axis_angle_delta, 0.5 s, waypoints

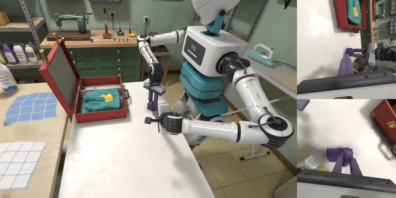R 356 26 26, 0 0 -100, 61 -79 0, 23. L 394 182 109, -2 -82 -58, -2 -58 82, 0. Base. Camera 618 729 681, -24 -74 -63, -96 26 7

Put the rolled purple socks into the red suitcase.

right position: 0.0 0.0 0.2; rotation: 0.36 0.85 -0.39 0.1; gripper: 1.5
left gripper: 0.1
